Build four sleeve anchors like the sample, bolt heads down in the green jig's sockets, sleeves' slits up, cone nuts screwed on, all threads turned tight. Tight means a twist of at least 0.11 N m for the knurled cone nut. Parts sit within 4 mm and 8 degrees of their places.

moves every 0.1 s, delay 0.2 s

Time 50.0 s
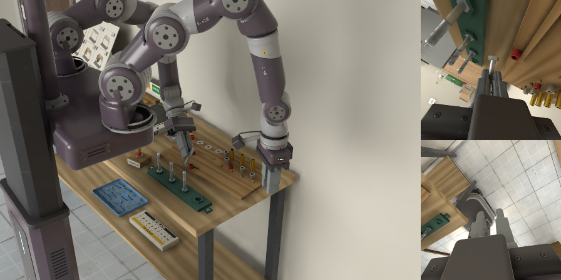C531 R539695515500600500528500404020e513573518 L484733607522565427578533553009e458628640

L504498477496518492500
L504497477496518493500
L504497478496518493500
L504498478496518492500
L504498478496518492500
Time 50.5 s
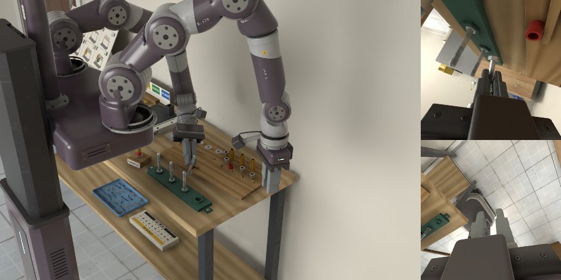C531 R539696515500600500528500404020e513573518 L487732594505558419594524523009e464633631

L504498478496518492500
L504498478496518492500
L504498478496518493500
L505499476497517493500
L506501474497517493500
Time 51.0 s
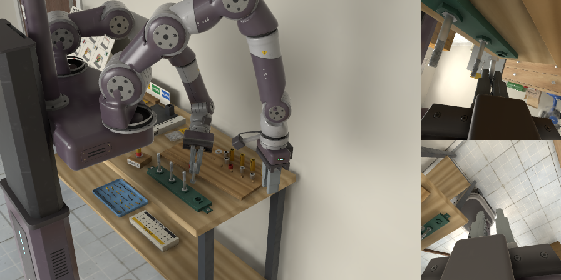C531 R539696515500600500528500404020e513573518 L489731583485553416599511488009e468640621

L506504475497513494500
L505509481498507496500
L502509489499503498500
L500505496
hold
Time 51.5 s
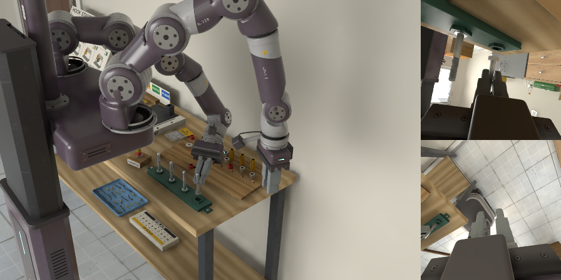C531 R539696515500600500528500404020e513573518 L492735571470551420594501465009e469649611

hold
L499499500
L499500500
L498501500
L498502501
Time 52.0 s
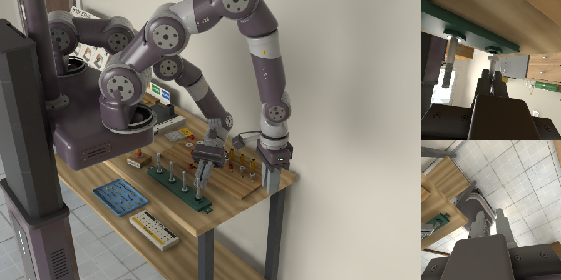C531 R539696515500600500528500404020e513573518 L492735570470551419594500466009e469650611

L498502501
L498502501
L498502500
L499502500
L499502500
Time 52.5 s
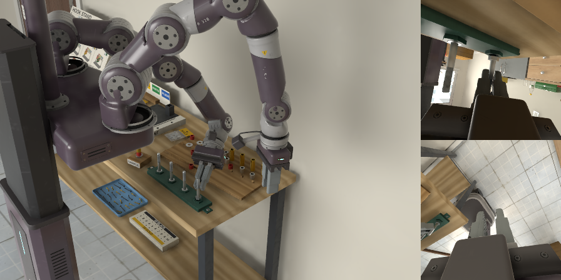C531 R539696515500600500528500404020e513573518 L492737571470551419594500466009e468652611

L499502500
L499503500
L499504500
hold
L499499501
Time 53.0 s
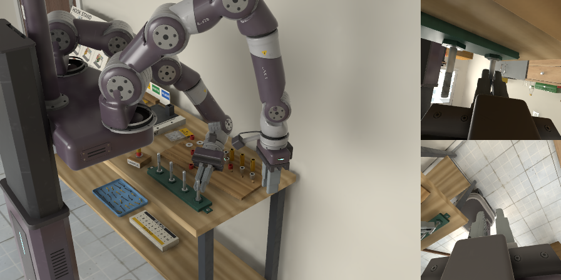C531 R539696515500600500528500404020e513573518 L492739571470551419594501466009e467654611

hold
hold
hold
L499499500500500500524
hold
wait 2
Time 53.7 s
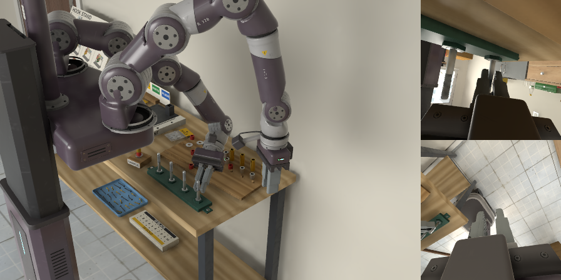C531 R539696515500600500528500404020e513573518 L492739571470551419594501466033e467654611

L499498501
L501491507
L503483513501499501500
L503481513502496505500
L502484510503493510500
L500489506504493512500
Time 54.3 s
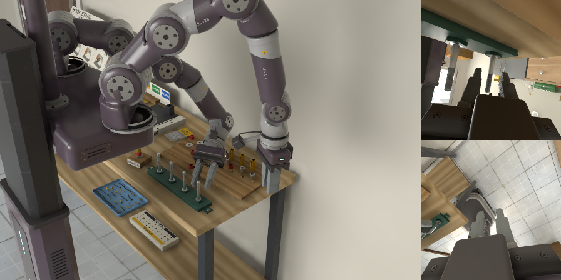C531 R539696515500600500528500404020e513573518 L494734575471552419595504468033e469649614

L500492503505492513500
L499496501509485524500
L499498500513476537500
L498499500515472544500
L499499500516470546500
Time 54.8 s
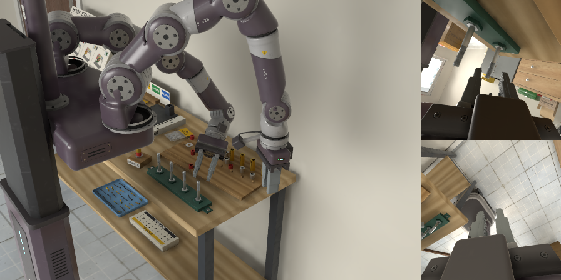C531 R539696515500600500528500404020e513573518 L494730576471552420590544495033e470645615

L498499500516470546500
L499499500516470546500
L499499500516471546500
L499499500517471546500
L498499500517471546500
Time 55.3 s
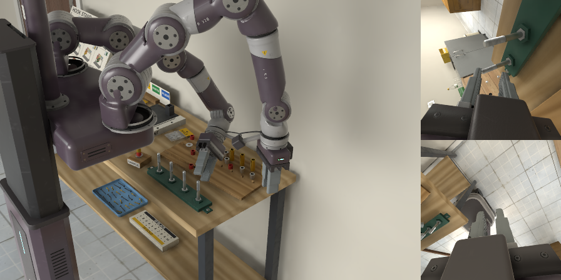C531 R539696515500600500528500404020e513573518 L494730576471551419527586544033e471645615

L499499500517470545500
L498499500516470546500
L499499500516470546500
L499499500516471546500
L499499502515472543500
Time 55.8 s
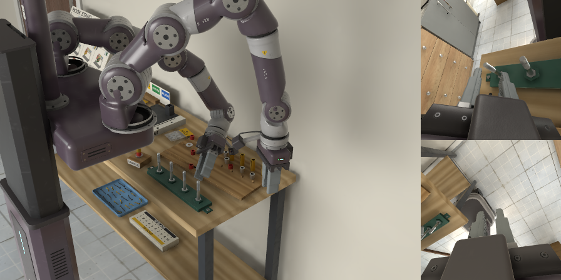C531 R539696515500600500528500404020e513573518 L494730576471551419435551556033e471645615

L499499507509479528500
L499500514503485512500
L500500518499486502500
L501501520498483500500
L501501518499481500500
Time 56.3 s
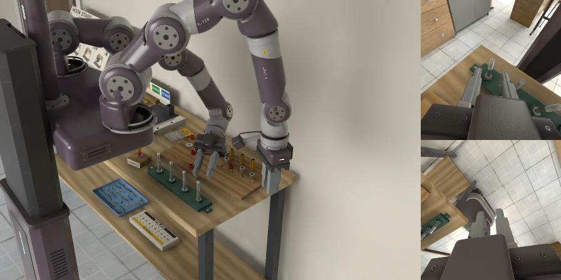C531 R539696515500600500528500404020e513573518 L494731580476550417404501528033e470643620

L502501517500480500500
L502501515502480500500
L502501516503481500500
L502501517505481501500
L501502518507481501500
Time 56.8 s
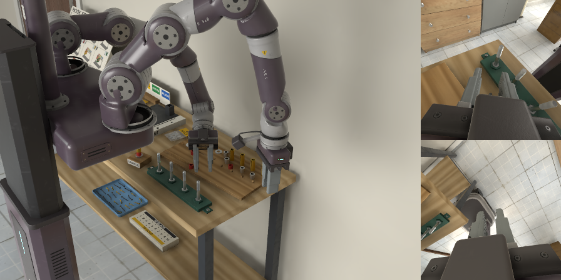C531 R539696515500600500528500404020e513573518 L496731589507551414400501493033e467637630

L501502519508482502500
L501503520509483503500
L500503520511484503500
L500503522513485503500
Re500500500 L499503523514486504500e502480500
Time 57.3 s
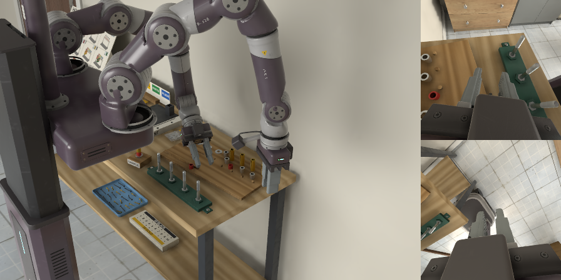C531 R539696515500600500528500404020e513573518 L498733599531562428408501461033e465628634

L499503524515487505500
L498504524516489506500
L498504525516490506500
L497503525516490507500
L497503526516490508500
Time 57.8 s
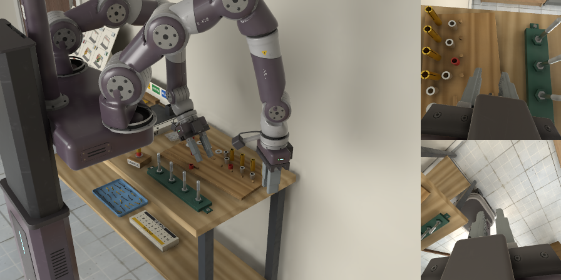C531 R539696515500600500528500404020e513573518 L497736613539582459420508440033e465619633

L497503526516491509500
L497503527516491509500
L497502528515490510500
L496502528513489511500
L497502528511487511500
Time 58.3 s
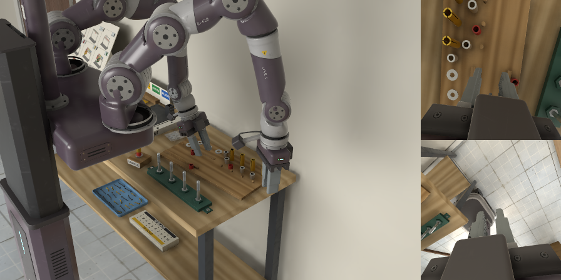C531 R539696515500600500528500404020e513573518 L496738627529595490430514430033e466614628

L497502528509486511500
L497502528506485511500
L497501528504484510500
L496502526500483509500
L497502524497483507500
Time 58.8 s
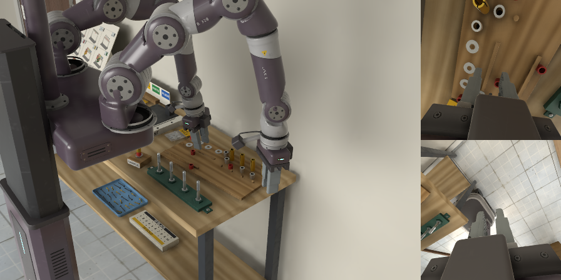C531 R539696515500600500528500404020e513573518 L494739641510599508447512416033e469615629

L497503524494482505500
L498505526494483503500
L498508522496487501500
L499511517498492500500
L499508509
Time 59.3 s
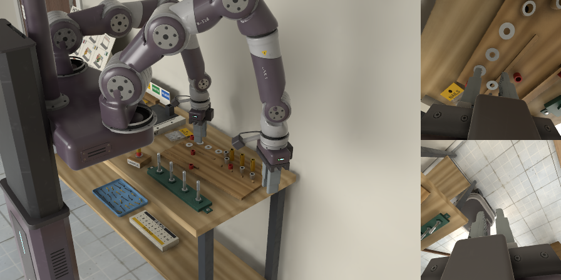C531 R539695515500600500528500404020e513573518 L493741653499600501471501404033e466621639

hold
L499499500501500499500
hold
hold
hold
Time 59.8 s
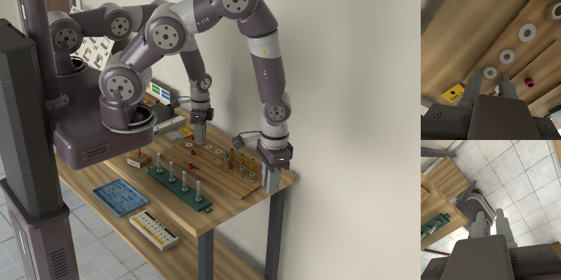C531 R539696515500600500528500404020e513573518 L493744656500600500476500403033e466624640

L498502501
L498504501
L498505501
L498505501
L498505500
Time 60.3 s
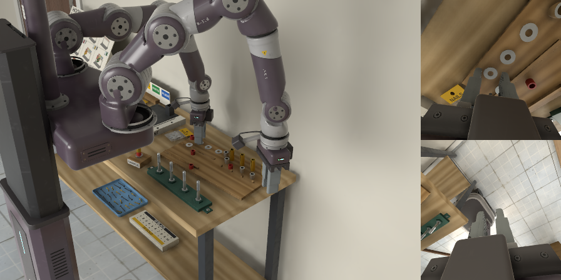C531 R539696515500600500528500404020e513573518 L492746656500600500476500403033e465625640

L499505500
L499504500
L499502500
L499501500
L499501500
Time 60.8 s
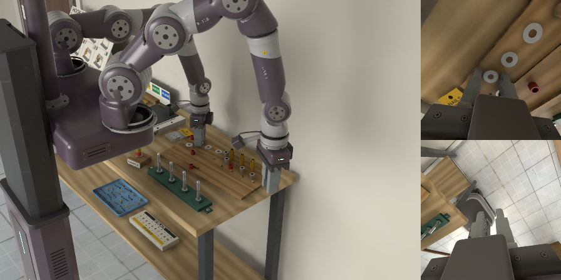C531 R539696515500600500528500404020e513573518 L492748656500600500476500403033e465628640

hold
L499499500
hold
hold
hold
hold
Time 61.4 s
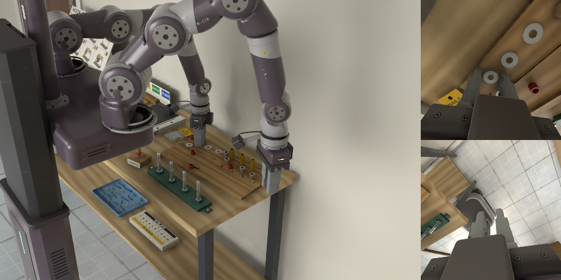C531 R539696515500600500528500404020e513573518 L492748656500600500476500403033e465628640

hold
L499499500500500500487
hold
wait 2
L499499500500500500495
L498491500
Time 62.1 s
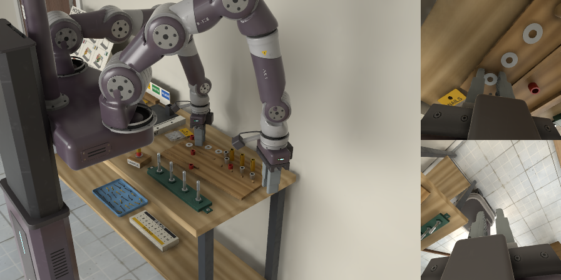C531 R539696515500600500528500404020e513573518 L492748656500600500476500403024e465628640

L498480500
L494468493
L488461484
L480466471499500500500
L473477460
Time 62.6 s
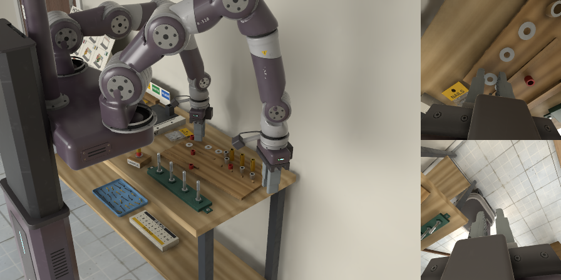C531 R539696515500600500528500404020e513573518 L491739655500600501476501403024e466615639

L469485454
L468487452
L468489451
L468489452
L468490453
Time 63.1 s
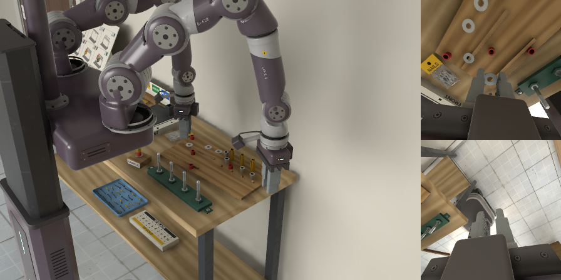C531 R539696515500600500528500404020e513573518 L475728631500600500476500403024e467600627

L469491454
L474494463
L481497474
L489500485
hold
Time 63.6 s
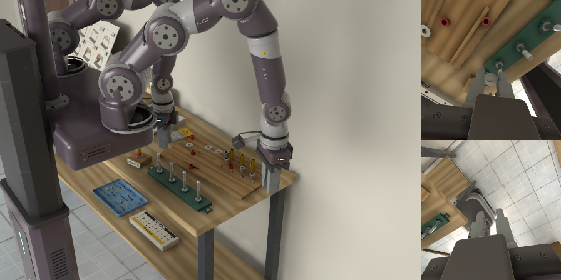C531 R539696515500600500528500404020e513573518 L463724612500600500476500403024e469597612

hold
hold
L498503500
L497507500
L497508500
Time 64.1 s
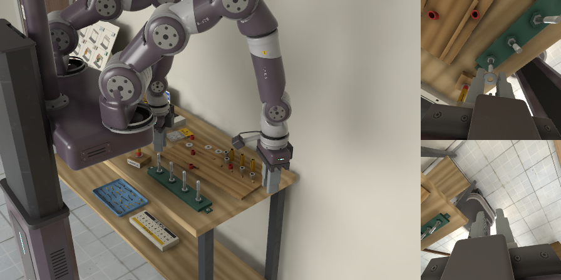C531 R539696515500600500528500404020e513573518 L461724609500600500476500403024e470598611

L497507500
L498506500
L499505500
L499506500
L499507500
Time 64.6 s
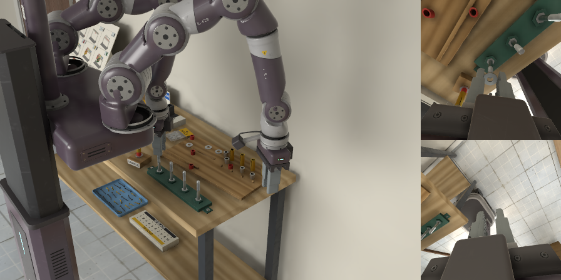C531 R539696515500600500528500404020e513573518 L460729609500600500476500403024e471602611

L499512500
L499517501
L499523501
L499526500
L499523500
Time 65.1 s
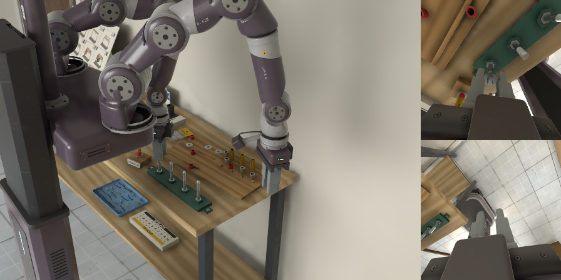C531 R539696515500600500528500404020e513573518 L460735609500600500476500403024e472610611

L499517500
L499511500
L498507500
L499504500
hold
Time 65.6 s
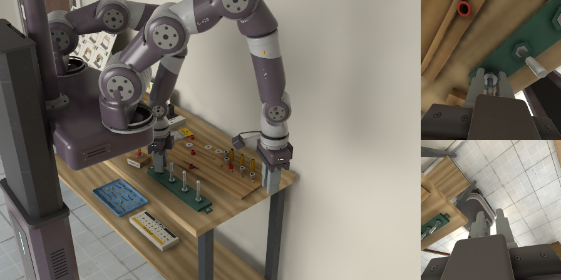C531 R539696515500600500528500404020e513573518 L460745609500600500476500403024e473619611

L499499500
hold
L499499500500500500510
hold
hold
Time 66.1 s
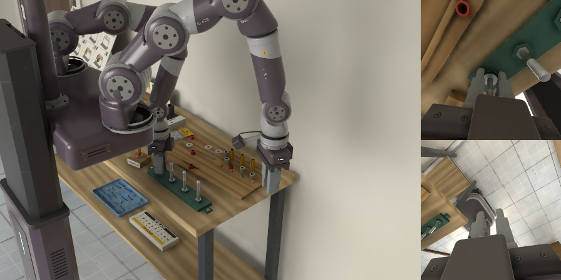C531 R539696515500600500528500404020e513573518 L460746609500600500476500403034e473619611

hold
L499498501
L498489501
L498478500
L499463500500503499500
L500454503500506500500
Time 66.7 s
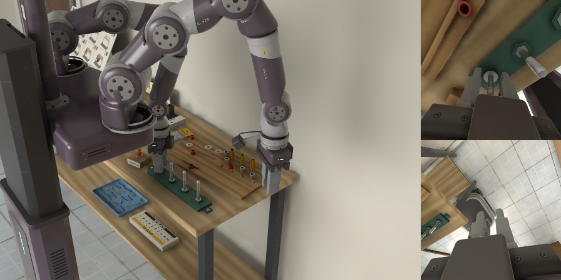C531 R539696515500600500528500404020e513573518 L460741609500600500476500403034e473615611

L507458517500510500500
L516469533500512500500
L522484545500514500500
L525495550500514500500
L525500551501514500500
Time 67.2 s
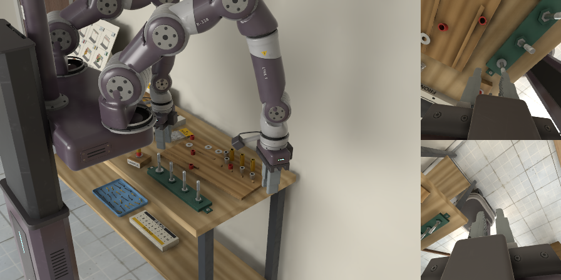C531 R539695515500600500528501404020e513573518 L466724620501600499459500409034e467596621

L526502551501514500500
L526507550501514500500
L525515547500513500500
L517529535500512500500
L510540522501510499500
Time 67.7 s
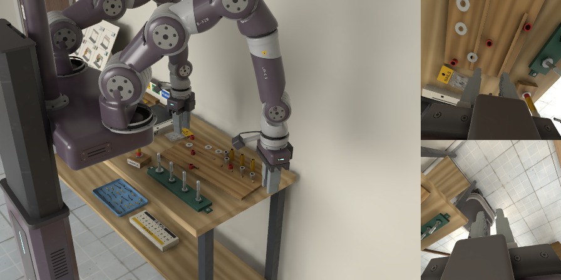C531 R539695515500600500528500404020e513573518 L481729648499600499436499423034e464602637

L504537510501506499500
L501527504501503499500
L499514501
hold
L499500500
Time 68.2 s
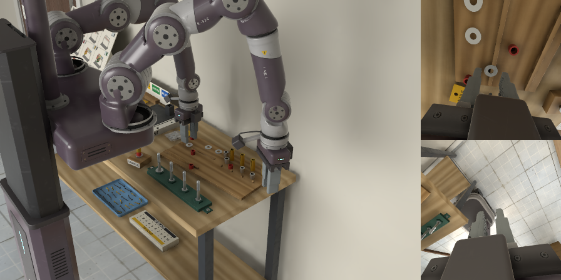C531 R539696515500600500528500404020e513573518 L483743651500600500430500428034e464618640

hold
hold
hold
L499505500
L499510500
L499510500
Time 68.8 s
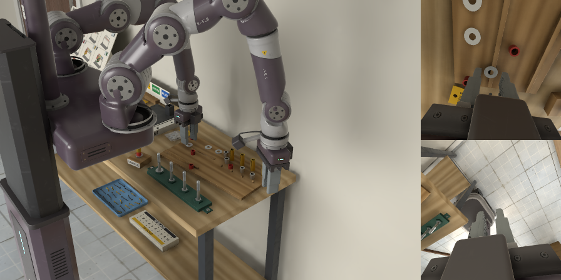C531 R539696515500600500528500404020e513573518 L483745651500600500430500428034e465619640

L499507500
L499504500
hold
hold
hold
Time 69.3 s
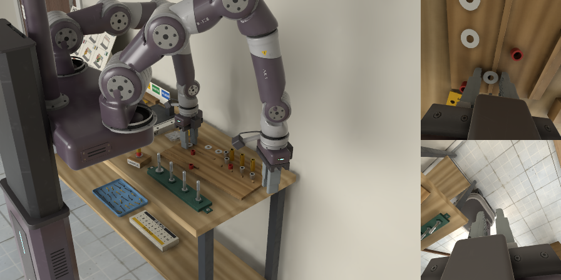C531 R539696515500600500528500404020e513573518 L483748651500600500430500428034e465623640

L499499500500500500486
hold
hold
hold
L499494500500500500493
L499484500500500500504
